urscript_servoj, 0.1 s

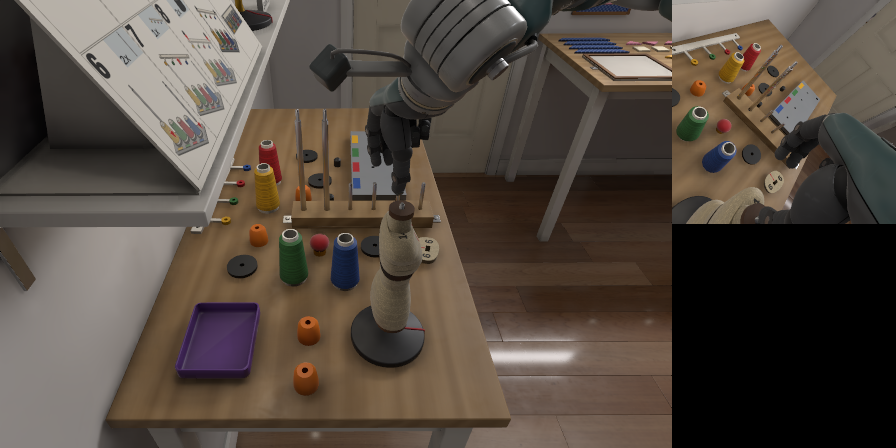R joints 116 62 -113 116 -112 106 -63, 485 -320 305, -2 -4 -100, 36 -93 2, 47, tips 15 16 124, 24 78 125, 6 78 125, -10 40 66, -21 39 60. Torso joints 733. Base. Camera 475 139 591, 13 -76 -63, -99 -16 -1
servoj([2.0227, 1.0764, -1.9717, 2.0318, -1.9563, 1.8446, -1.1034])
rq_move(129)
set_thumb([0.015, 0.016, 0.124])
set_index([0.024, 0.078, 0.125])
set_middle([0.006, 0.078, 0.125])
set_ring([-0.010, 0.040, 0.066])
set_little([-0.021, 0.039, 0.060])
set_torso([0.733])
set_base([0.000, 0.000, 0.0000])

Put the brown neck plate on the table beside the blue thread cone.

servoj([2.0541, 0.9970, -2.0365, 2.0486, -1.8326, 1.8922, -0.8885])
set_thumb([0.015, 0.015, 0.124])
set_middle([0.006, 0.077, 0.125])
set_ring([-0.009, 0.040, 0.066])
set_little([-0.021, 0.040, 0.059])
set_torso([0.735])
set_base([0.000, 0.000, 0.0003])
